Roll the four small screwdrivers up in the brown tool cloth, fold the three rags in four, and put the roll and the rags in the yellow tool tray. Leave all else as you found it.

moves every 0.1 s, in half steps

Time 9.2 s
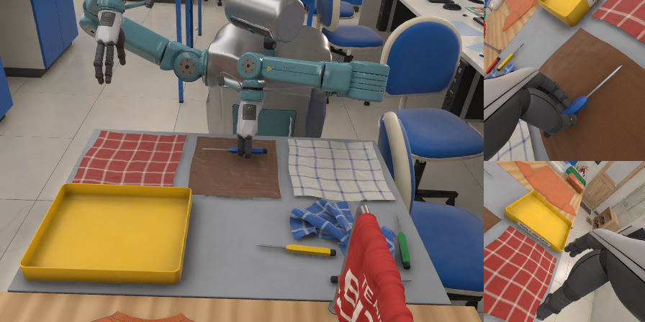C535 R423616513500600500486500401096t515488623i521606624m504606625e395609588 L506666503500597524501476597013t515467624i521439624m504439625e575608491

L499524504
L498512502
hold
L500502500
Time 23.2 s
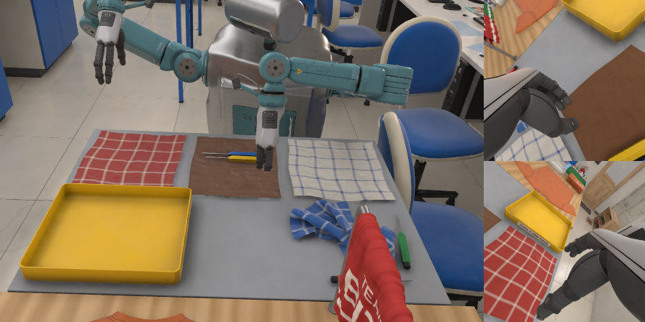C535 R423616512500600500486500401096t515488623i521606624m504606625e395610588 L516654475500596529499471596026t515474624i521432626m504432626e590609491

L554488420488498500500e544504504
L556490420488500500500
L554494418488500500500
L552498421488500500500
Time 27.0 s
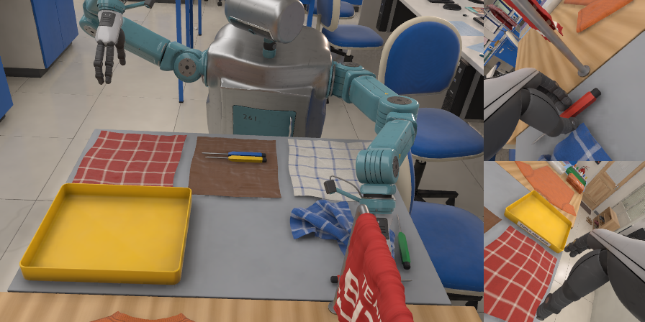C535 R423616513500600500486500401096t515488623i521606624m504606625e395610588 L564671397500600500497500600021t515471624i521434626m504435626e596628487

Li500507499m500506499
Lt500496500i500507499m500506499
Lt500501500i500506500m500501500
Lt501498499i500501499
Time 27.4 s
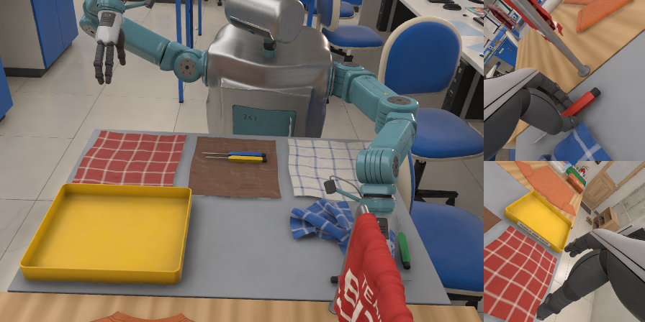C535 R423616513500600500486500401096t515488623i521606624m504606625e395610588 L564671397500600500497500600016t515471625i521440626m504439626e596628487

Lt501492498i500503498m500501499
Lt502486496i499506497m500504498
hold
Li500507498
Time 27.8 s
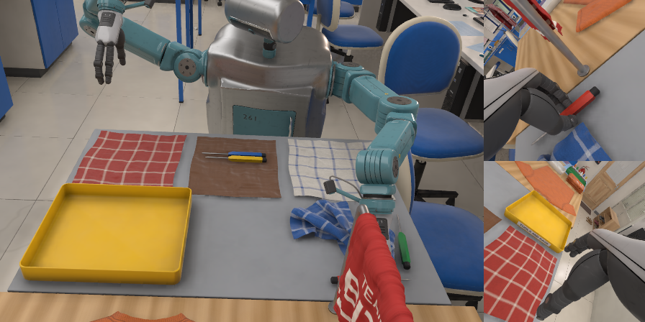C535 R423616512500600500486500401096t515488623i521606624m504606625e395610588 L564671397500600500497500600014t515468624i521440625m504439625e596628487

Lt501488497
hold
hold
L500480500
L500458500
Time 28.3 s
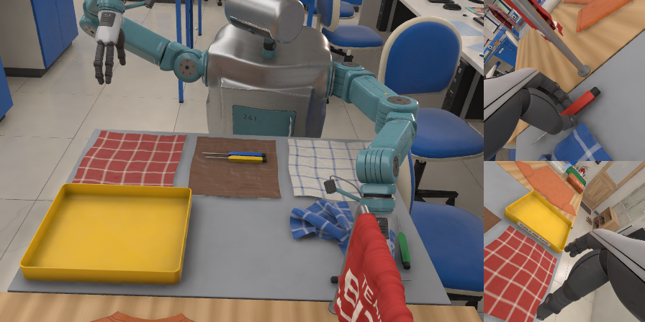C535 R423616512500600500486500401096t515488623i521606624m504606625e395610588 L564670397500600501497499600013t515468624i522440625m504439625e596628487

L496440503i499508498m501505499
L494436509
L483440526
L468450545502500500500
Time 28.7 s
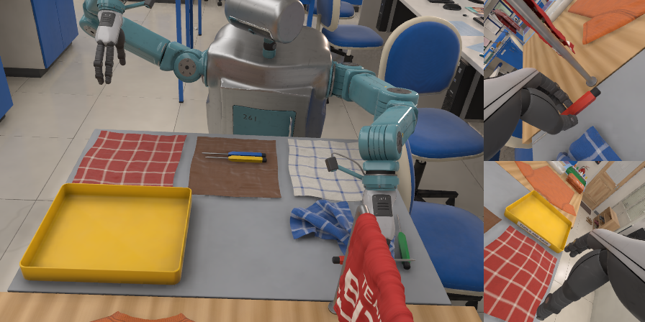C535 R423616512500600500486500401096t515488623i521606624m504606625e395610588 L563658399500600500497500600013t515468624i521440625m504440625e595622488

L455464562506502499500e521470512
L447478573508502500500e521472512
L446490578508500500500
L449498575508500500500
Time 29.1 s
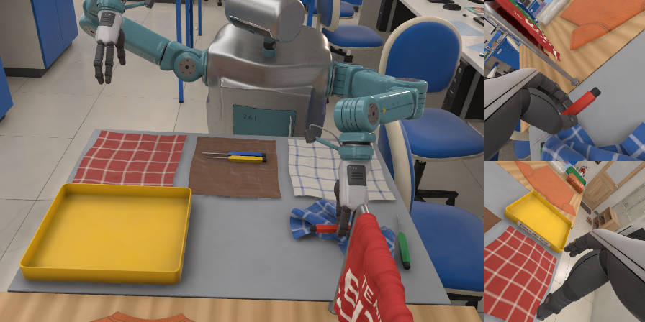C535 R423616513500600500486500401096t515488623i521606624m504606625e395609588 L553651413500600504498496600013t515468624i521441625m504440625e600616490

L449502573510502500500
L449502573510502500500
L447502575510500500500
L447502575512500500500e488488502
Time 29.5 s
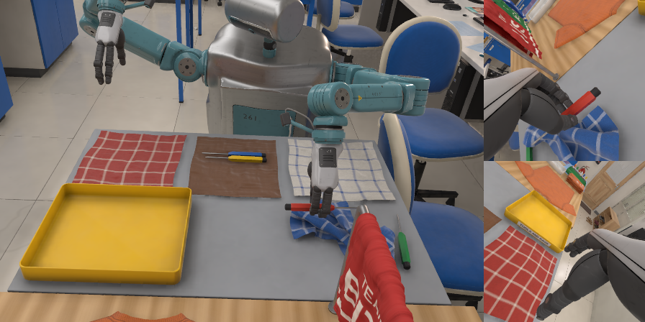C535 R423616512500600500486500401096t515488623i521606624m504606625e395609588 L541652431500599511499489599013t515468624i521441625m504440625e600615490

L447502575512502500500e482484501
L447502575512502500500e482488501
L447504575513500502500e478488500
L447504573513500502500e473490499
